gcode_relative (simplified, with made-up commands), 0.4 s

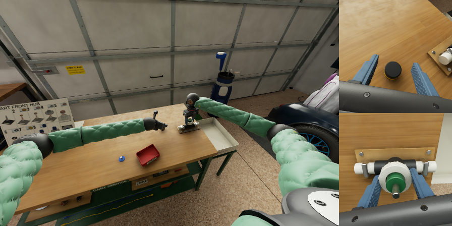R 758 -345 78, 0 0 -100, 24 -97 0, 54. L 799 -128 61, 56 -51 -66, -67 -74 0, 64. Head -14 38. Camera 147 -25 698, 76 -19 -62, -24 -97 0

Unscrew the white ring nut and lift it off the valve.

T1 G91 G1 X-0.5 Y0.5 Z0.3 A0.0 B-0.1 C47.9 S43.8
T2 G91 G1 X0.1 Y0.0 Z0.0
